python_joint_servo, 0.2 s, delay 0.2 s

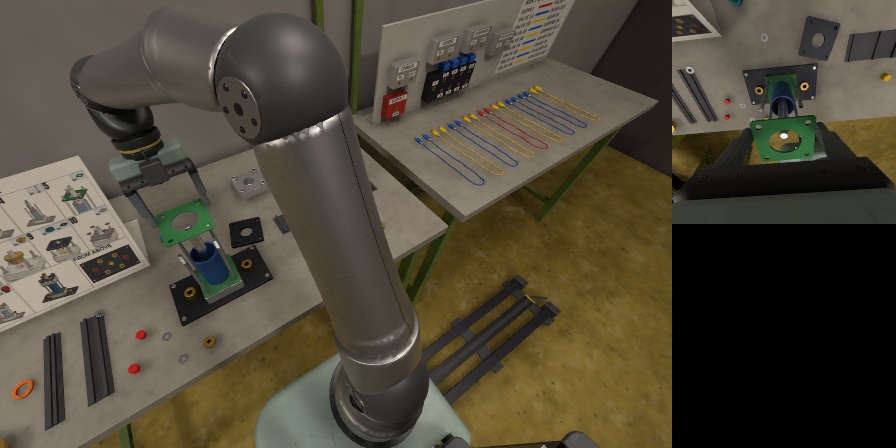R joints -4 21 20 90 -2 83 23, 472 168 257, -26 -1 -97, 1 -100 1, 89. Torso joints 533. Base. Camera -3 110 679, 53 -33 -78, -53 -85 0
arm.servo_j([-0.070, 0.375, 0.346, 1.577, -0.029, 1.455, 0.406])
arm.gripper.move(0.089)
torso.move(0.533)
base.move(0.000, 0.000, 0.000)

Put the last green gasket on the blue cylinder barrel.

arm.servo_j([-0.054, 0.403, 0.371, 1.638, -0.044, 1.369, 0.420])
arm.gripper.move(0.079)
